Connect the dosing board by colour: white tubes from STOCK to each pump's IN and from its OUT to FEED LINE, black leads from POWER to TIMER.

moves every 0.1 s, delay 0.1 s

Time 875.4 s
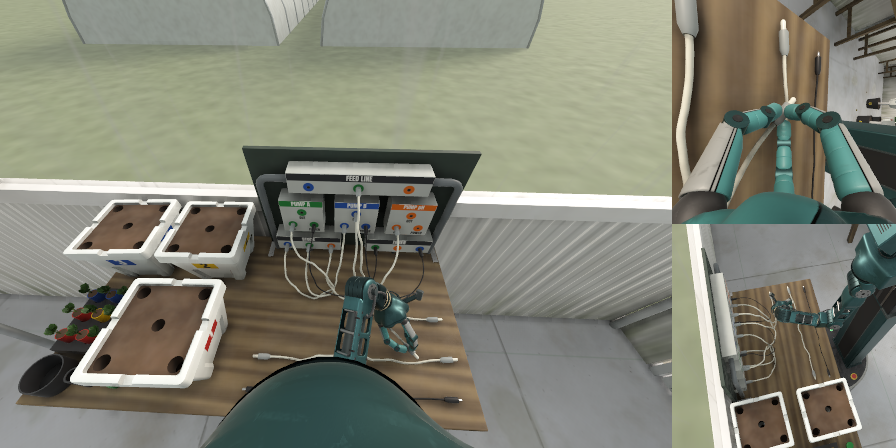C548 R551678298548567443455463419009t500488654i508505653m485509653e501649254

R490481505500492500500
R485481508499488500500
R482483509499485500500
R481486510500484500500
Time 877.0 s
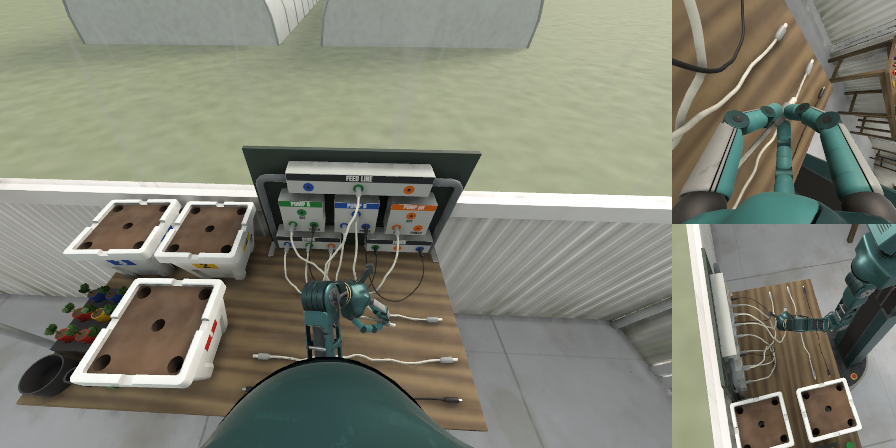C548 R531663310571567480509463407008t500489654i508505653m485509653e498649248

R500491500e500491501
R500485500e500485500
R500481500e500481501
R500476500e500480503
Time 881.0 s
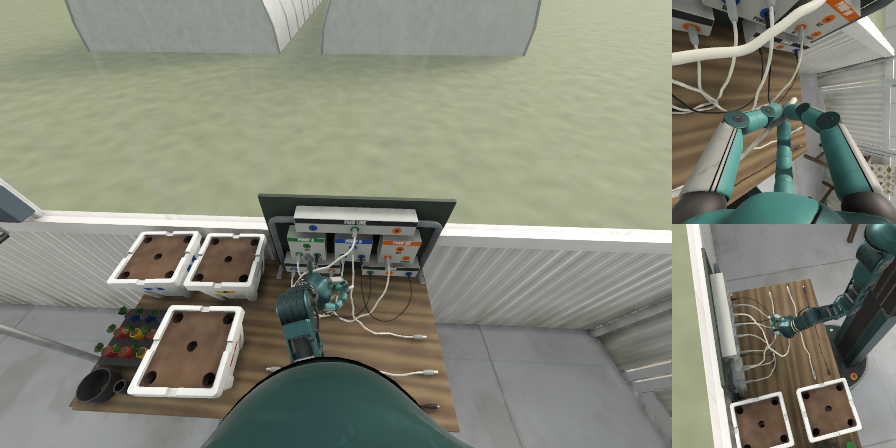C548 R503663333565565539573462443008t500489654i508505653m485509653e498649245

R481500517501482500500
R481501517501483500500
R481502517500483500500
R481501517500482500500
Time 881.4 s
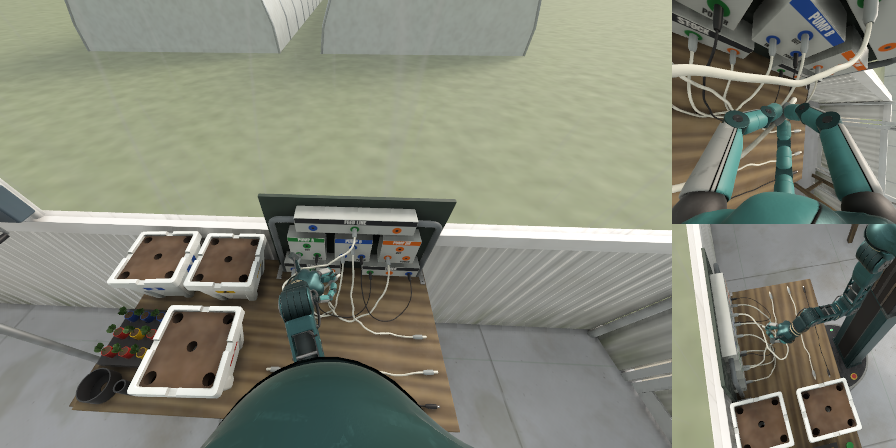C548 R494664341552565556585462464008t500489654i508505653m485509653e498649246

R481501517500482500500
R481502518501482500500
R482503518501482500500
R482503519500483500500
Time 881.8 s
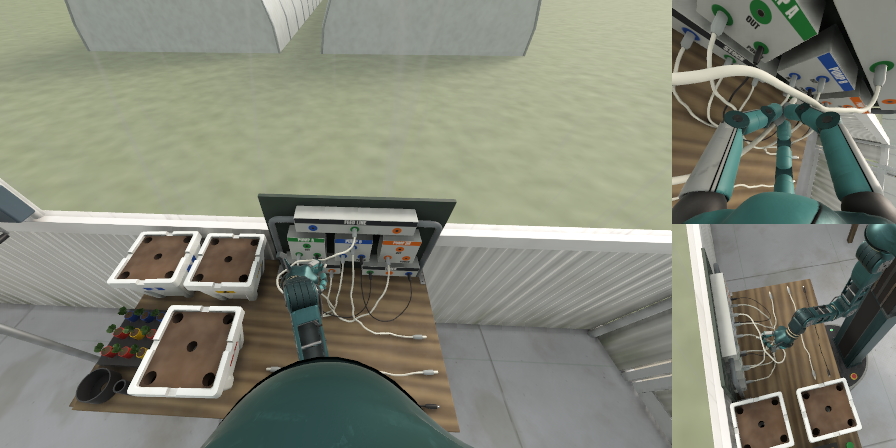C548 R486664348537564567591462486008t500489654i508505653m485509653e497649250

R482503520500483500500
R482504521500483500500
R482505522500483500500
R484506522501485500500
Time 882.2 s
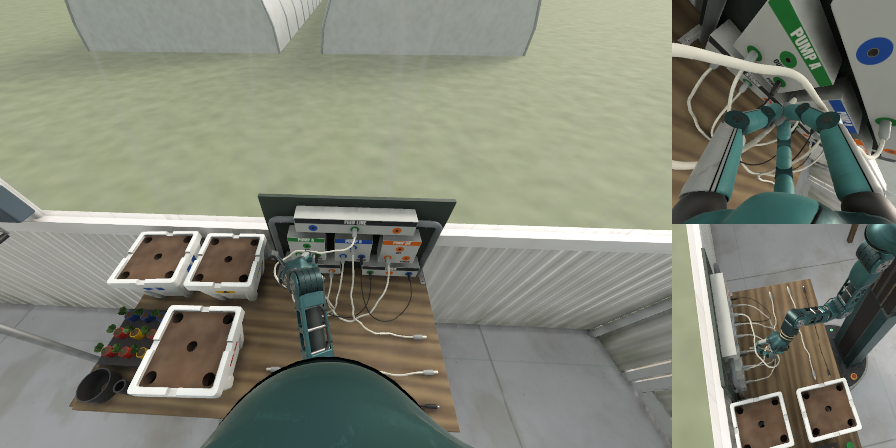C548 R476666359517564575591462512008t500489653i508504652m485509653e496648257

R488506520501488500500
R492506516500492500500
R496506512500495500500
R499504506
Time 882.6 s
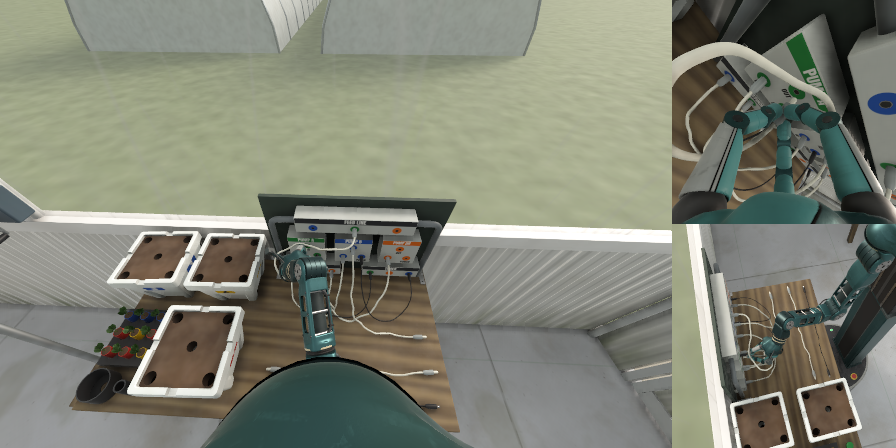C548 R472669366505563577589461526008t500489653i508504652m485509653e495647264

R500502502
hold
hold
hold
Ri512507499
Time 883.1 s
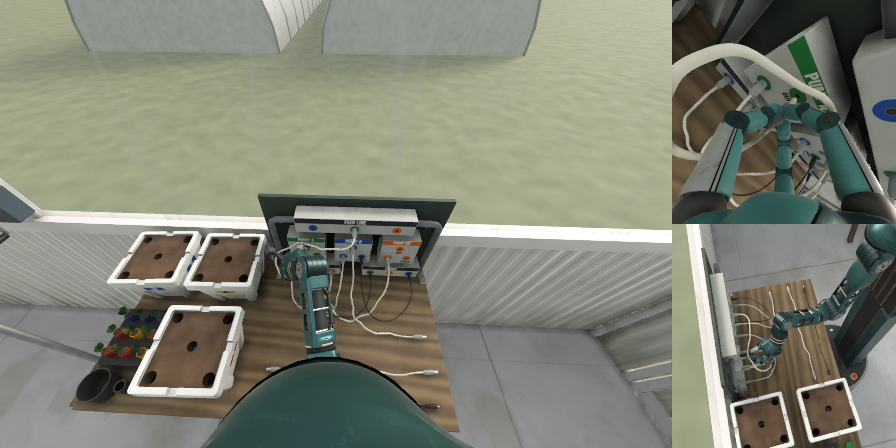C548 R471670368504563578588461527008t500489653i508504652m485509653e495646266

hold
Ri512507499
Ri516509501
Ri516509501
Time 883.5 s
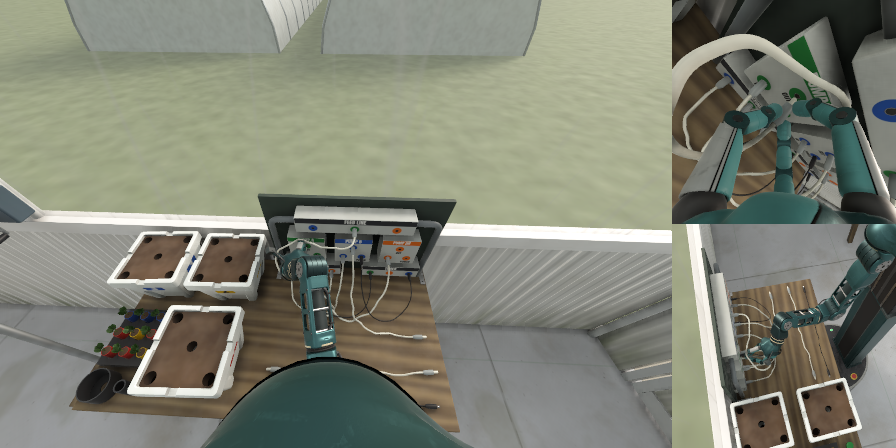C548 R471670368504563578588461527017t500489653i519511651m485509653e495646266

hold
hold
hold
hold
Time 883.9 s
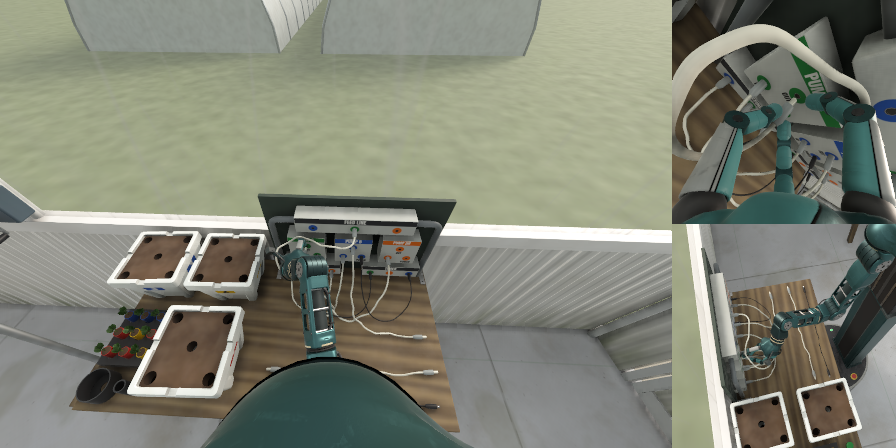C548 R471670368504563578588461527028t500489653i533519652m485509653e495646266

Ri491495500
Ri489493503
Ri489493503
Ri488493502
Ri484491498
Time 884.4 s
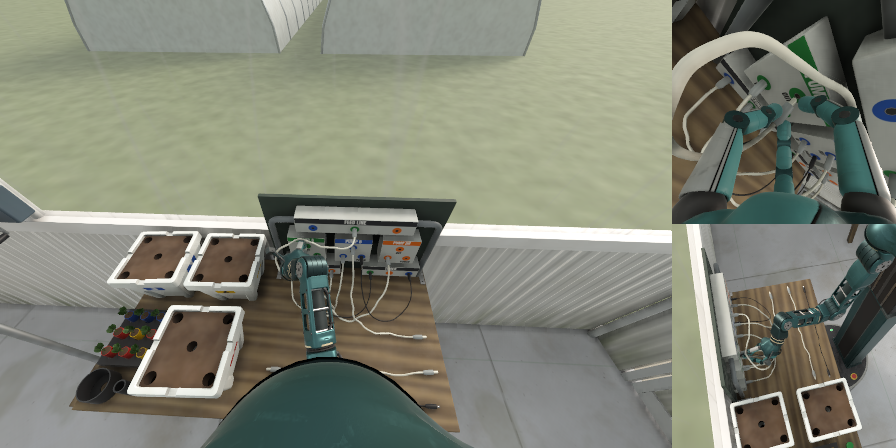C548 R471670368504563578588461527020t500489653i523513655m485509653e495646266

Ri485492497
hold
hold
hold
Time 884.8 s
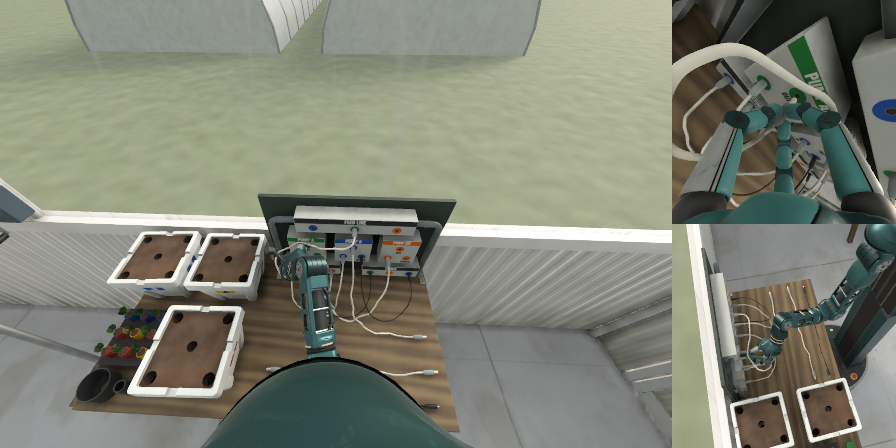C548 R471670368504563578588461527009t500489653i508505653m485509653e495646266

R501499502498499500500
R502499504497498500500
R501500505498498500500
R500500505
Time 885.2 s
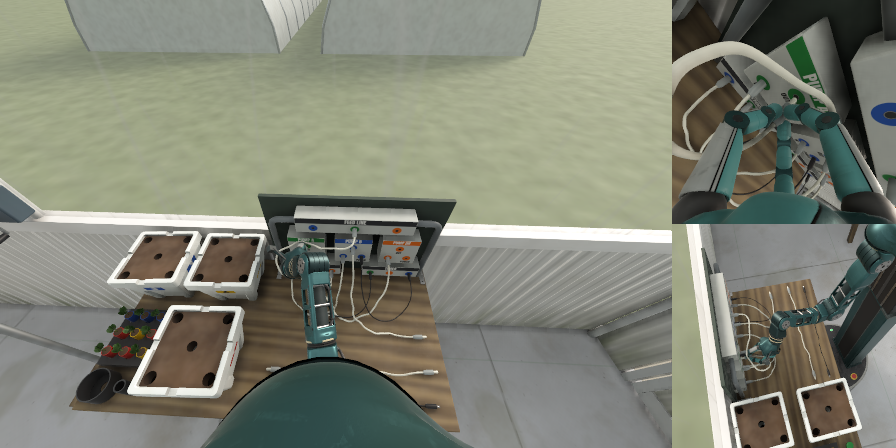C548 R472670369502565576588462530008t500489653i507504652m485509653e495646268

R500500505
R500500504
R500500503
hold
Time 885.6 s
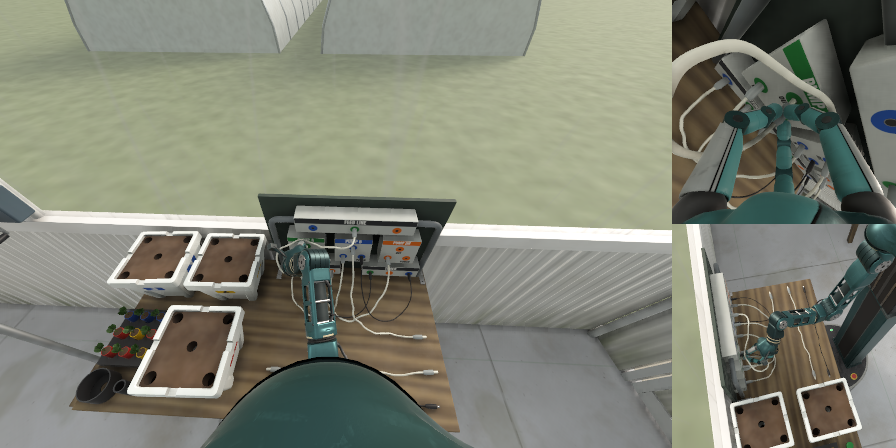C548 R472670371502565576587462530008t500489653i507504652m485509653e495645270

R500500502
hold
hold
R500499503
R500499505
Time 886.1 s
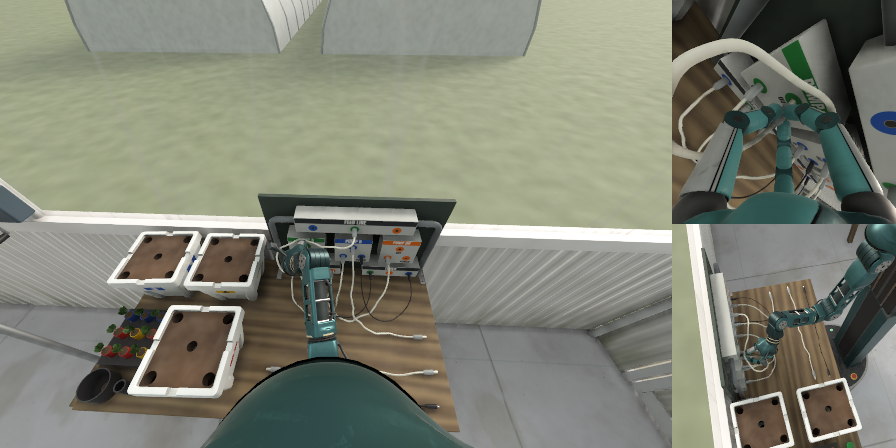C548 R472670371502565576587462530008t500489653i507504652m485509653e495645271

R500499507
R501499508
R501499509
R501499510
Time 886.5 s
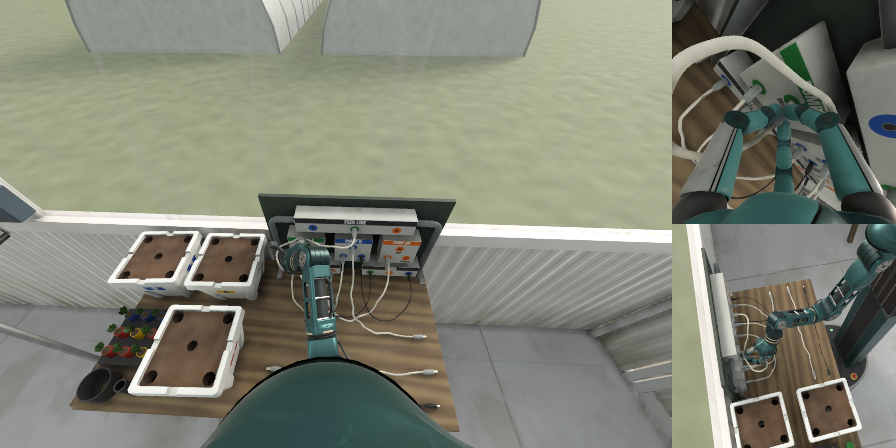C548 R472670373502566575587462531008t500489653i507504652m485509653e495644273

R501500510
hold
hold
R501500510
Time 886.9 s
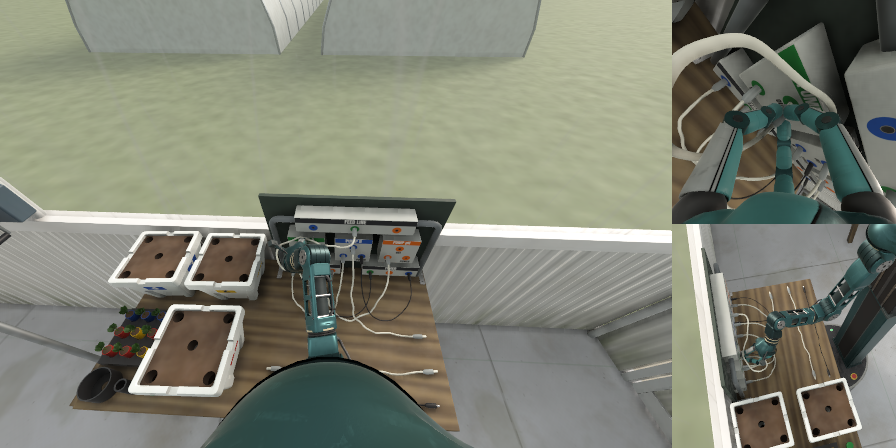C548 R472669374502566575587462531008t500489653i507504652m485508653e495644274

hold
R501500509
hold
hold
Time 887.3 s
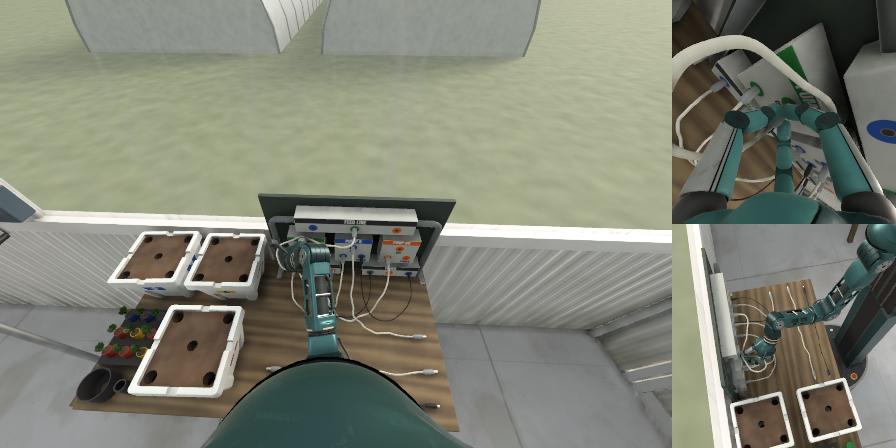C548 R472669374502566575587462531008t500489653i507504652m485508653e495644274

R501500503t500498499i505503500m503498500
R501502499502500500500t500491499i511506500m499501500
R500504498507501499500t500489498i513508500m498501499
R500506496513501499500t500491498i512507499m497501498
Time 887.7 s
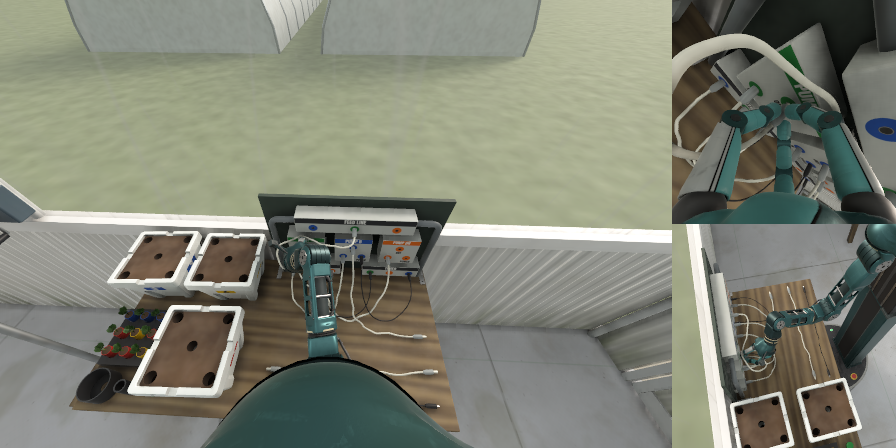C548 R472669373502565576587462530013t500485653i511506652m485509654e495644272

R500504495516500500500t500497500i505503500
R500503495516500500500t500501501i499500501
R500504497516501499500i497498501m500500501
R501506498516501499500t500502500m500500501
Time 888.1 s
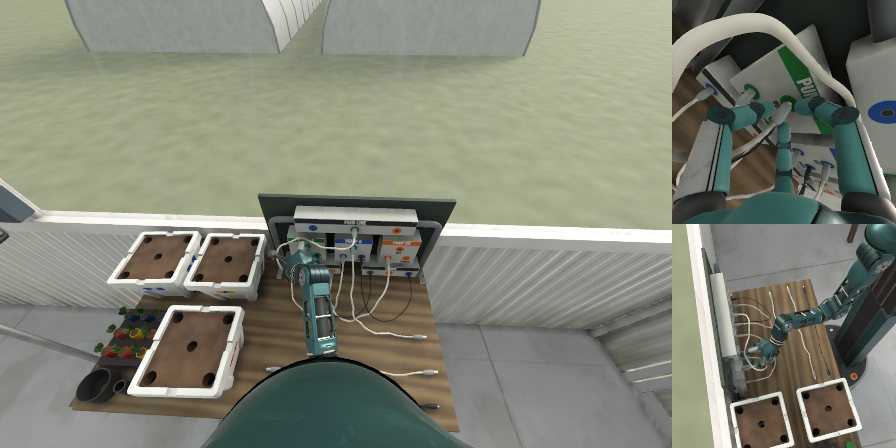C548 R472671372503547588587456521027t500478652i520512652m483510652e496648261

R501506498516500500500t500501500
R501505497515500500500
R501503498509500499500
R500501499
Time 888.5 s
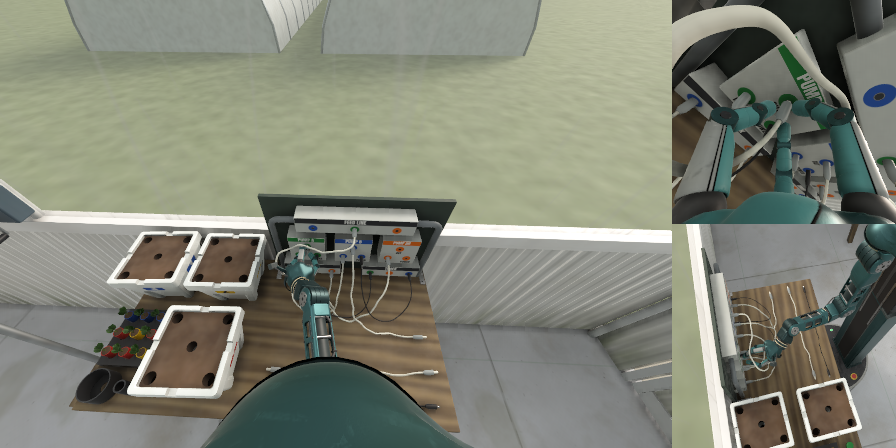C548 R472673371504525597587452509023t500480652i517510653m483510653e497649252

hold
hold
Rt500503500i497499500m503498500
Rt500505500i496497500m505497500
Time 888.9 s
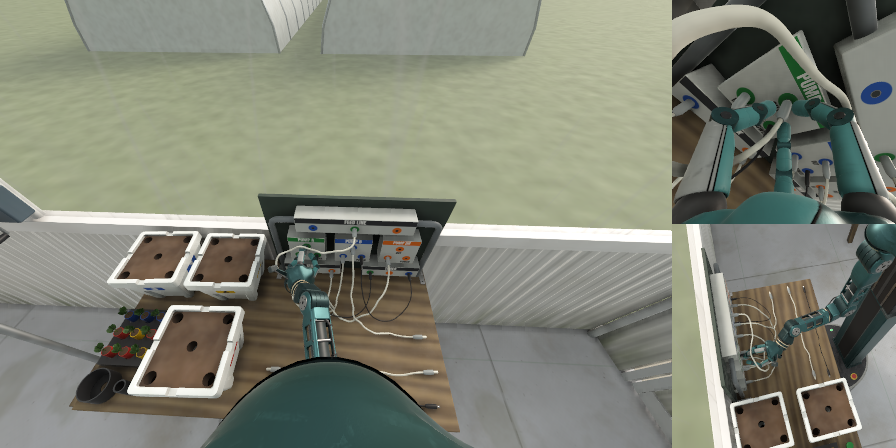C548 R472673371504523597587451508023t500480652i517510653m483510653e497649251

Rt500505500
Rt500505500i495497500m505497500
Rt500500499i495497500m505497500
Rt500499500i495497500m501500500
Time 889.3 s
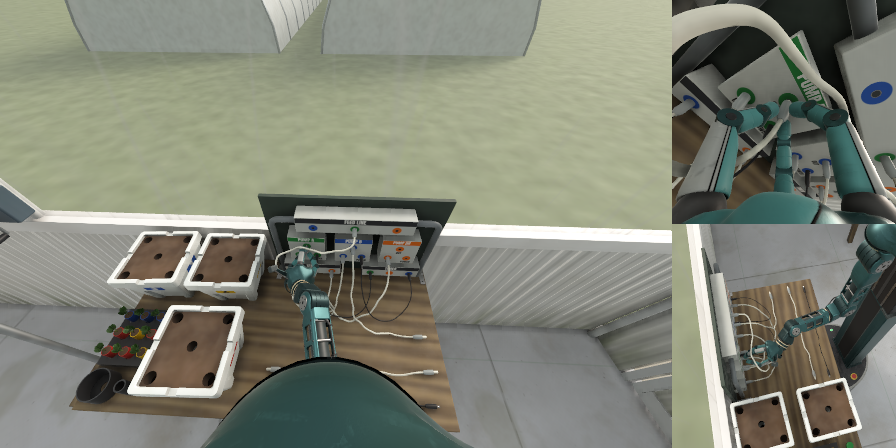C548 R472673371504523597587451508014t500484653i513508653m487508653e497649252

Rt500503499i498499499m503498498
Rt500519491i479488486m522487485
Rt500531481i466481470m536479469
Rt500532479i465480467m537479466
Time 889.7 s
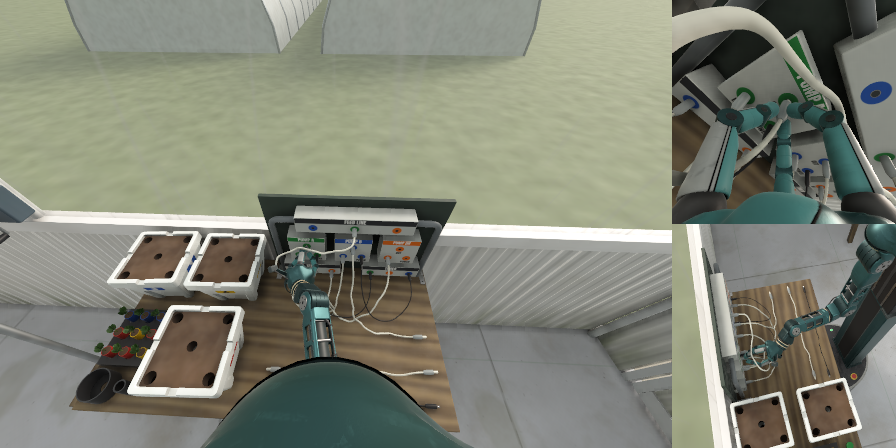C548 R472673371504523597587451508010t500485653i510506653m488507653e497649252

hold
R501499502m536479467
R501498504
R500498506t500532477i465480466m538478464
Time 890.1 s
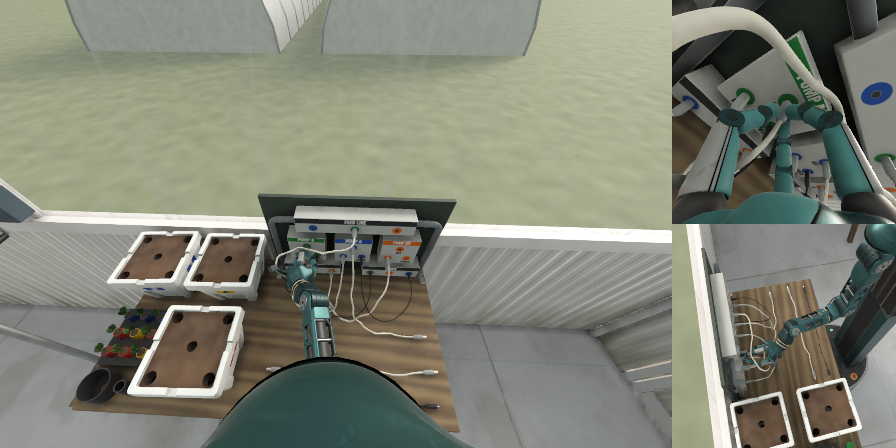C548 R472673371504523597587451508008t500486652i509505651m489506652e497649252

R500498508t500536474i462478460m541476458
R501498510t500539470i459476454m544475452
R501498512t500540468i458476451m545474448
R501498514
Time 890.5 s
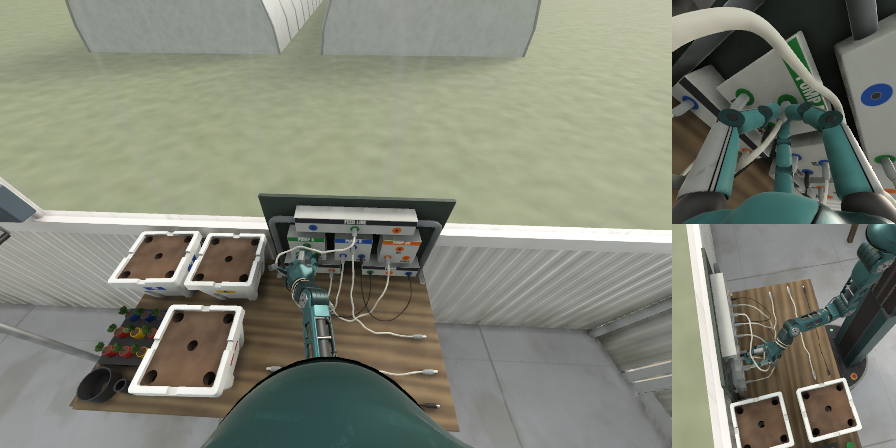C548 R472673373504523597587451508007t500487652i509505651m489506652e497649254

R501498515
R501498517
R501498519
R501498521
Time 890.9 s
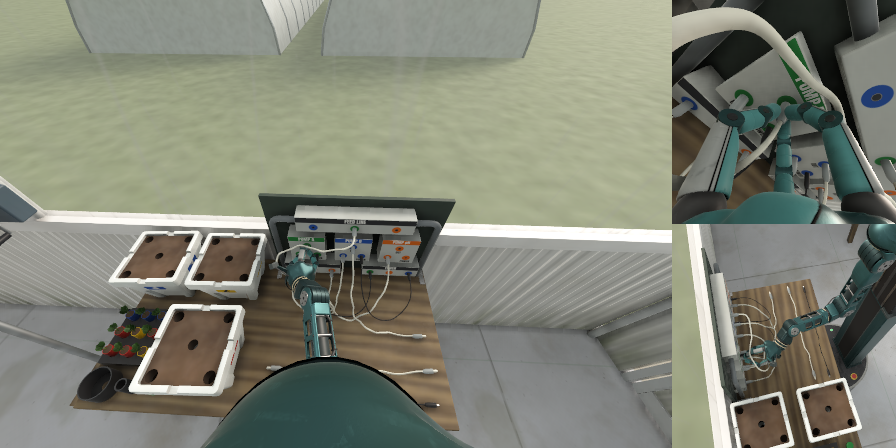C548 R472672375504524597587451509007t500487652i508505650m489506652e497649256

R501498522
R501498519
hold
hold
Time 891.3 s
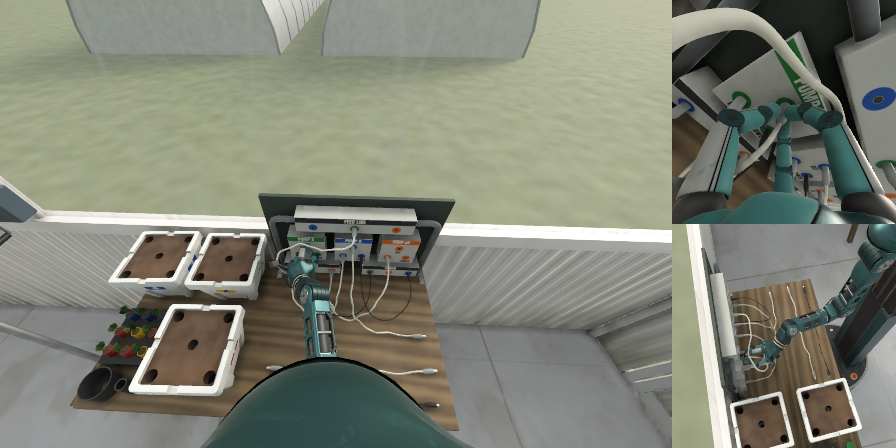C548 R472672376504524597587451509007t500487652i508505650m489506652e496649258

R500499514
R500499511
R500499507
R500499504
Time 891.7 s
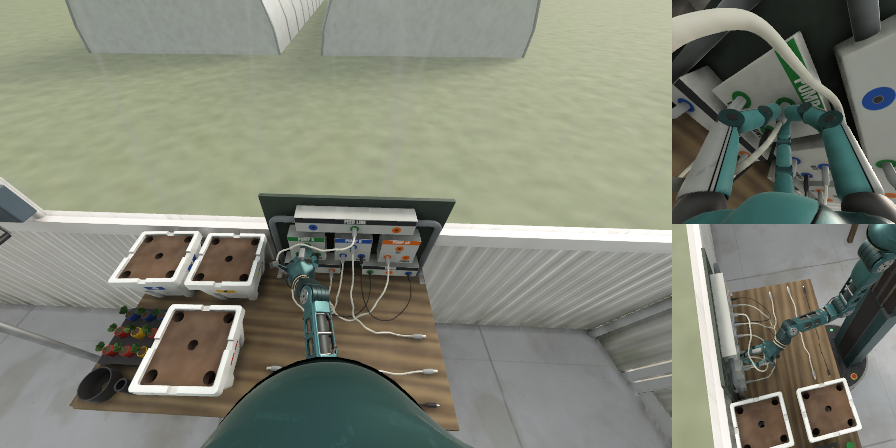C548 R472672375504523597587451508007t500487652i508505650m489506652e496649257

R500500500
R500500498
R500500497t500538470i460477456m543475452
Rt500534476i464479465m539477462
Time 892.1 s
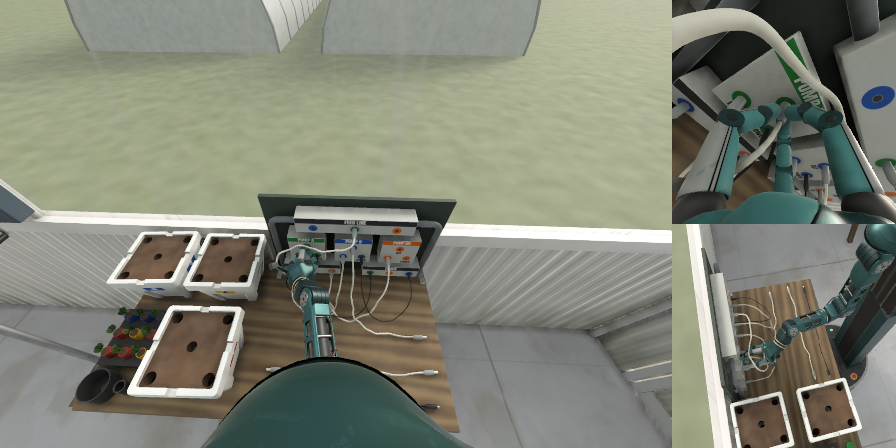C548 R473672373504523597587451508007t500487652i508505650m489506652e497649253

hold
Rt500537472i461478458m542476455
Rt500540468i459476452m545474449
hold
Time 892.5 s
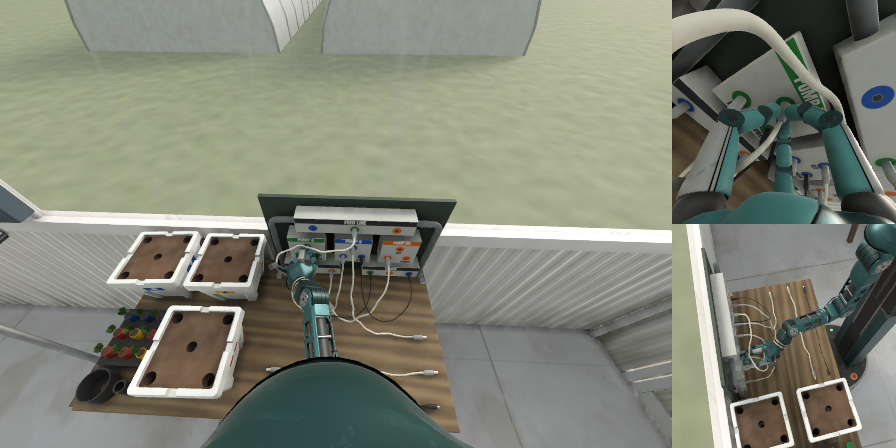C548 R472672373504523597587451508007t500486652i508505650m489506652e497649253

Rt500539468i459477453m544474449
Rt500531478i467481468m536479465
Rt500511493i489493491m515492489
Rt500495500i507504501m496502500
Rt500493500i510506502m493504500
Rt500493501i511506503m492504501
Rt500494501
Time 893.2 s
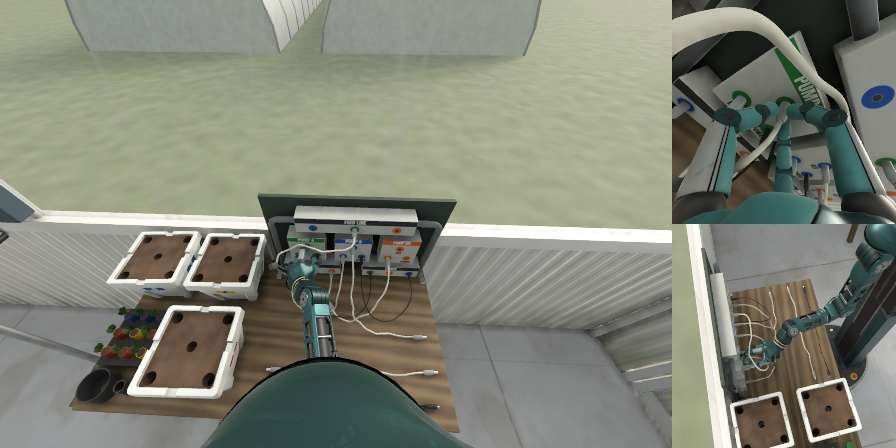C548 R472672373504523597587451508015t500483652i512507651m486508652e497649253

Ri502501501m498501501
R500500499
R500500493t500505498i493496497m506496497
R499499486t500513495i485491492m515492492
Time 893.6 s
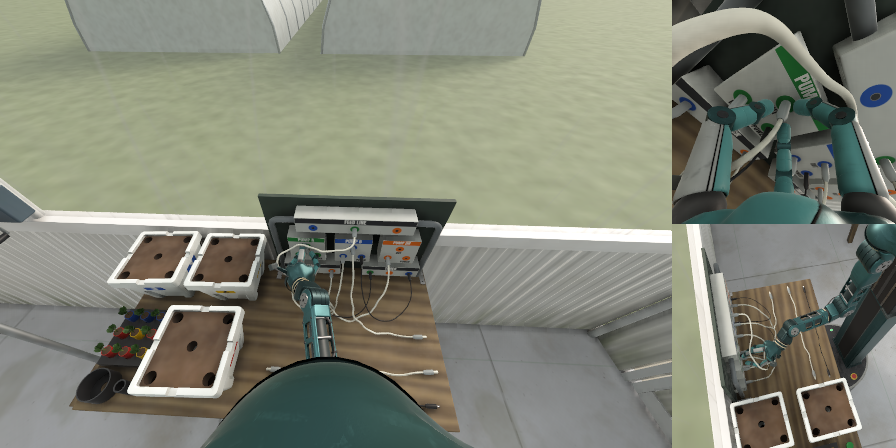C548 R472672372504523597587451508028t500477653i519511653m481511653e497649253

R499499483t500518492i479488487m521488487
R499498482t500513494i485491491m515491491
R499500480497500501500t500506498i496497499m506497498
R498501475493500501500t500503500i502501503m502499500
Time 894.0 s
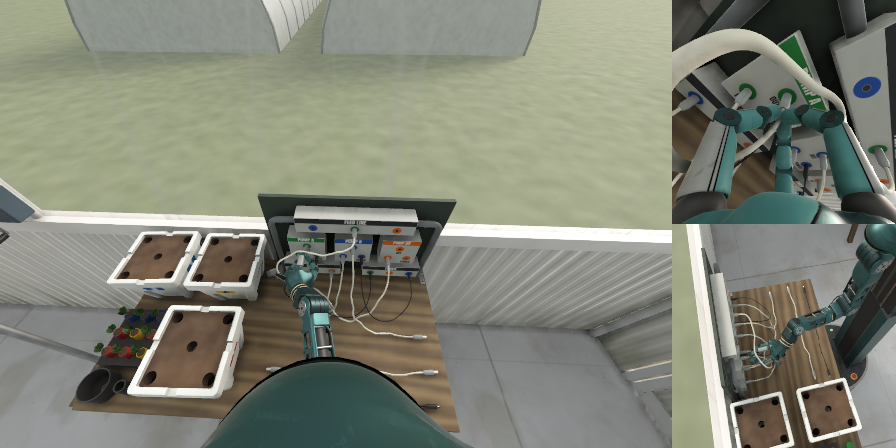C548 R472671366504522597587451507001t500487649i503502645m492505647e498649247

R498500472492500500500t500500501i504502504m501499501
R499499473492500500500i504502504m500500501
R499500475491500500500t500489503i512507505m491505503
R498499476490500500500t500488503i513507504m491505503
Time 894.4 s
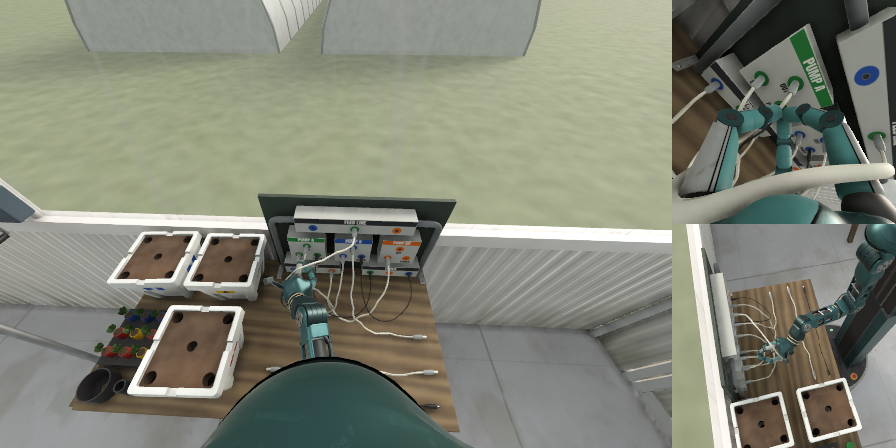C548 R472672356504533594587453513003t500489650i507504649m491505650e499649240

R497500473488500501500t500486503i513507503
R496499469489500500500t500490502i509505502
R497496481495500500500t500499500
R499499494498500500500t500504500
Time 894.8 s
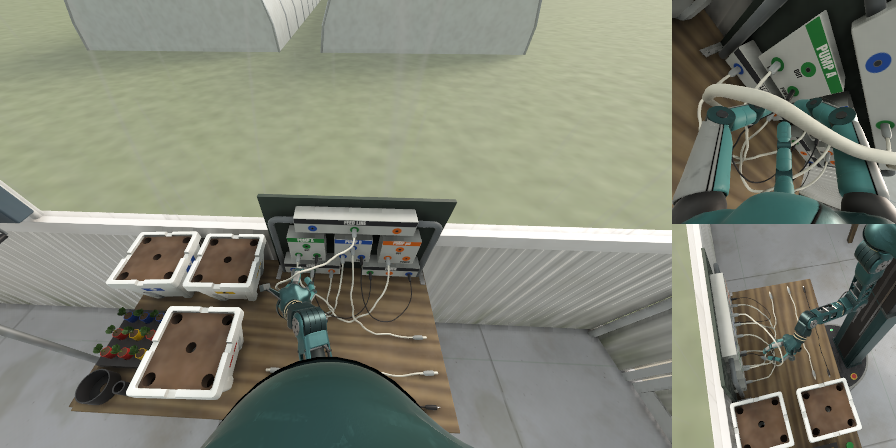C548 R471672345504547588588456519028t500475653i520512653m483510652e501649234

R501500501
Rt500503500i499500500
Ri498499500
hold
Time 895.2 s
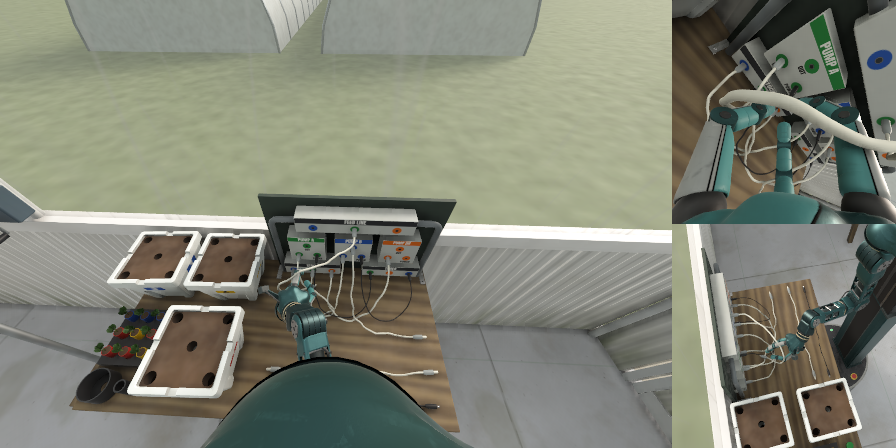C548 R471671344504549587588456520028t500479653i522513653m483510652e501649234

R499499499i497498499
hold
Ri497499499
R500501499499497500500
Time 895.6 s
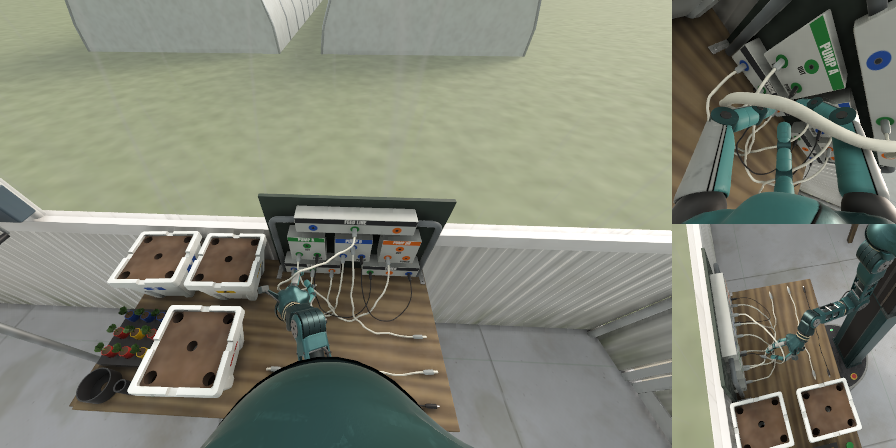C548 R471671344504548587588456520025t500479653i519511653m483510652e501649235

R499502494499492500500
R498502489498488499500i499499500
R498501487498486499500
R498502487498485500500
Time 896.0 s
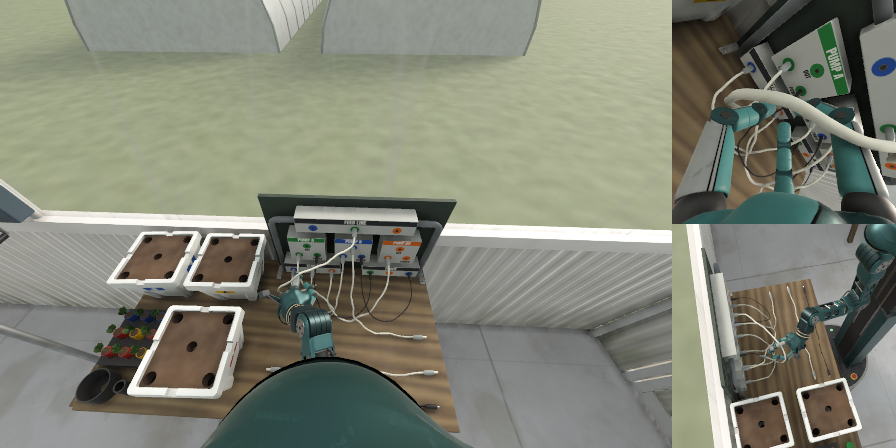C548 R470672341495550586585456530024t500479653i518510652m483510652e500649233

R498503488498485500500
R498503489497486499500
R497502489497486499500
R497505488498487499500
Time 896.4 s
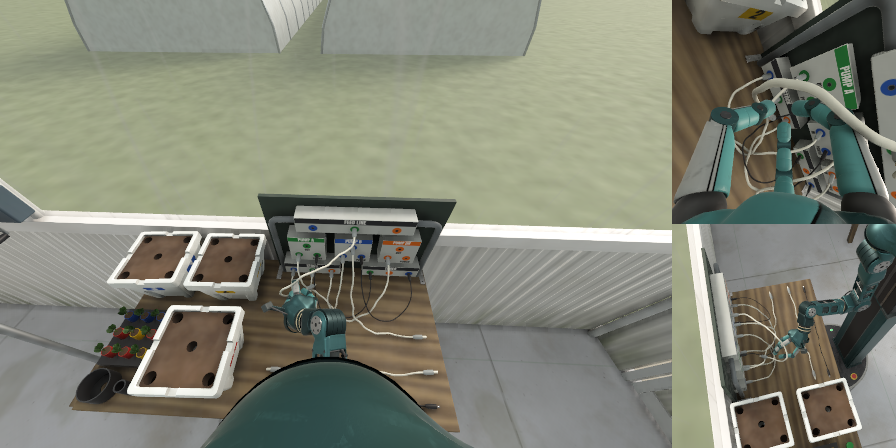C548 R469673336476553581575457550024t500479653i517510652m483510652e499649233

R496515486498489499500
R494524484498490499500i501500500
R494526483498491499500
R495526484498491499500
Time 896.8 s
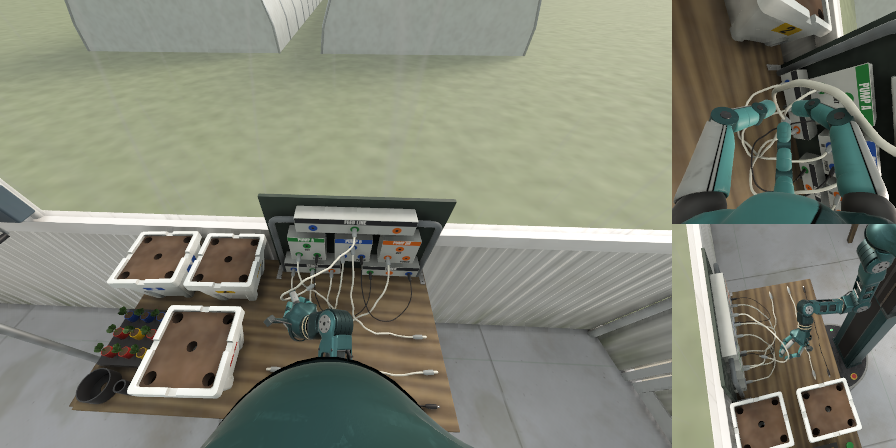C548 R467679329462556574564458564024t500479653i517510652m483510652e498649233

R495526484498491499500
R494527486498492499500
R495528491498494498500
R496529495498495498500
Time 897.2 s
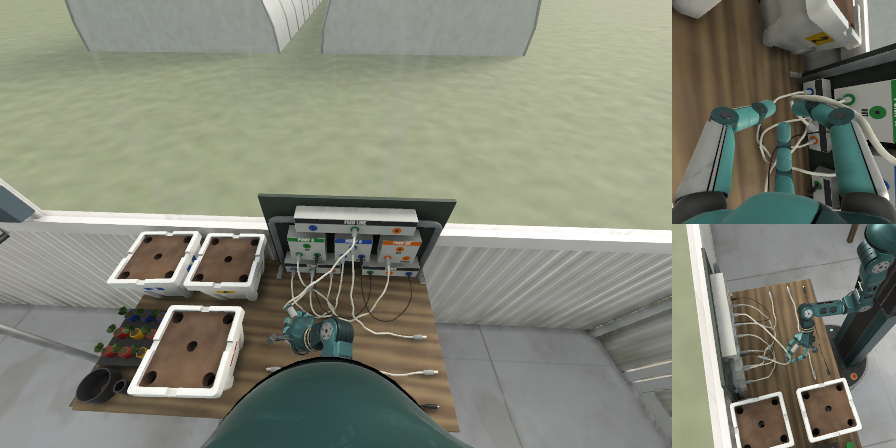C548 R464691322454558567555459573024t500479653i518510652m483510652e498649231

R496530497498495499500
R497530498499495499500
R497528497499496499500
R497523497499497499500
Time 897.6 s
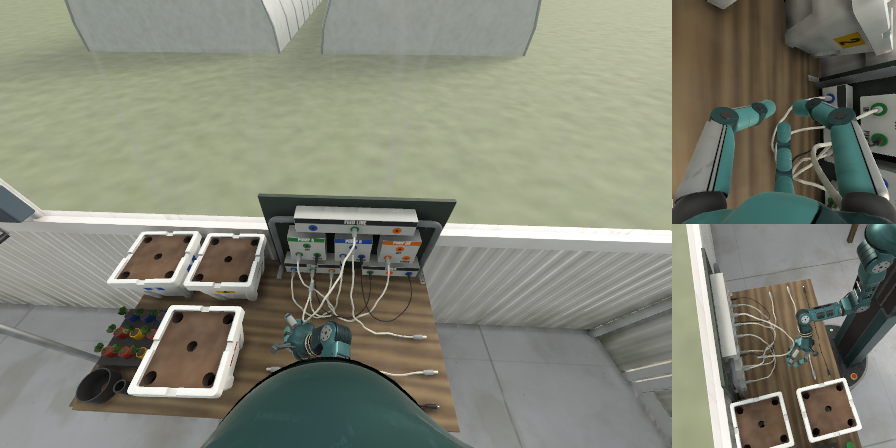C548 R462704321450560562548460578024t500479653i518510652m483510652e499649234

R499513499499498499500
R500505499
hold
hold
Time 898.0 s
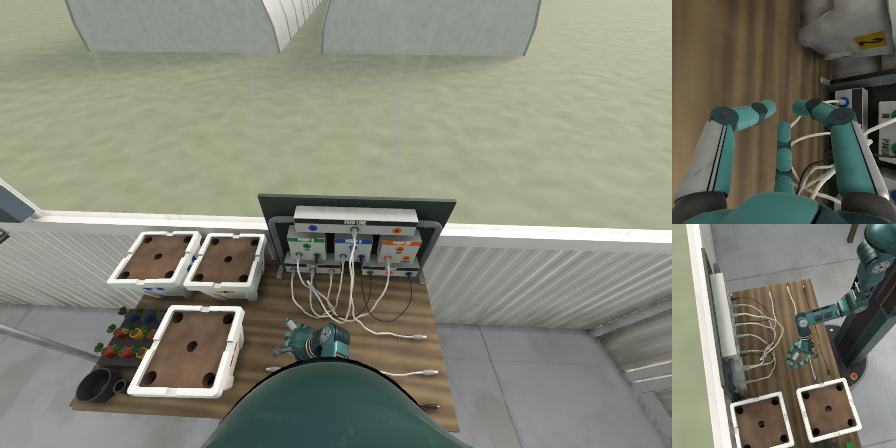C548 R461711320448561560545460580024t500479653i518510652m483510652e499649236

hold
hold
hold
hold
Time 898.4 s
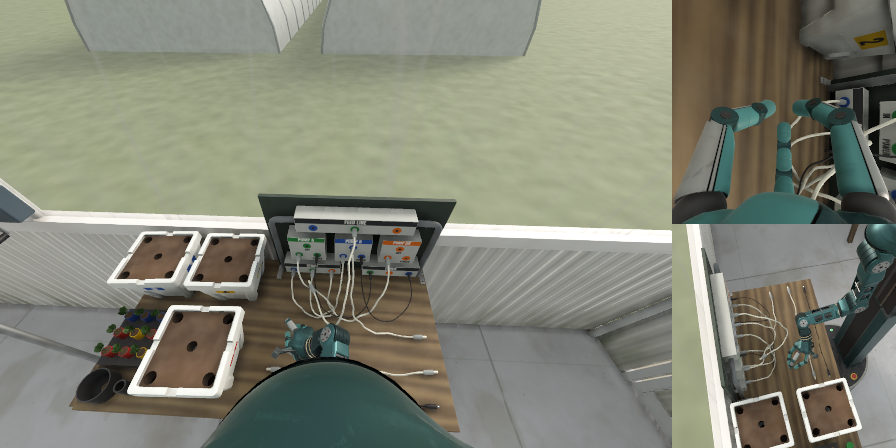C548 R461711320448562560545460580024t500479653i518510652m483510652e499649236

hold
hold
hold
hold
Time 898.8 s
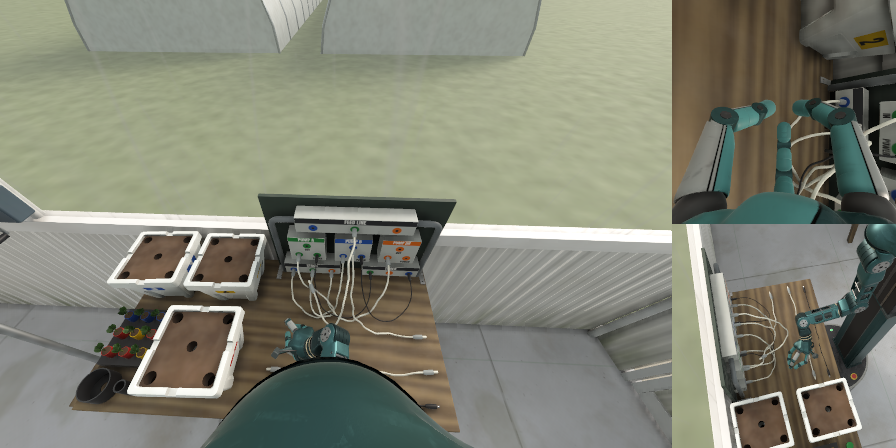C548 R461711320448562560545460580024t500479653i518510652m483510652e499649236

hold
hold
hold
hold
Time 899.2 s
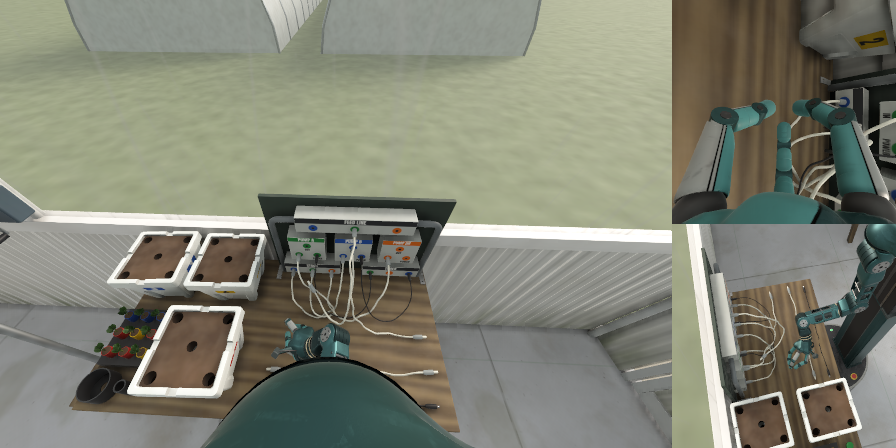C548 R461711319448562560545460580024t500479653i518510652m483510652e499649236

hold
hold
hold
R502487502497506498500t500495500i504502500m495503500
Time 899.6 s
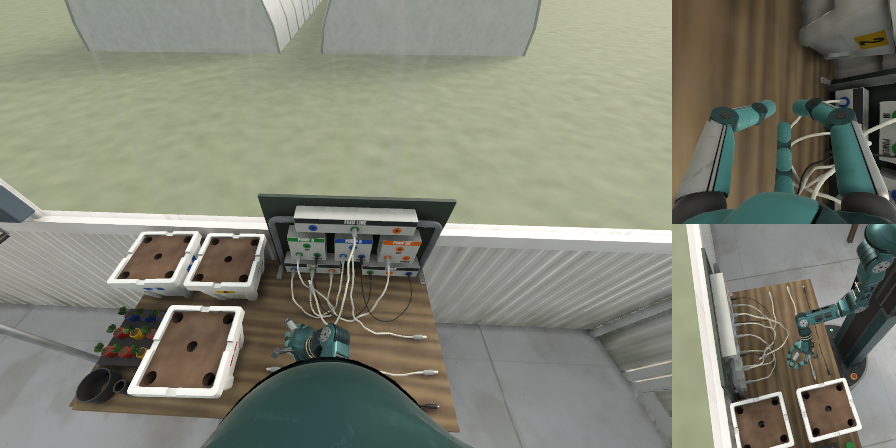C548 R461711320448562560545460580024t500479653i518510652m483510652e499649236

R504473503493512496500t500491500i508504500m492505500
R504469502492513495500
R504469503493513495500
R505469504493514496500
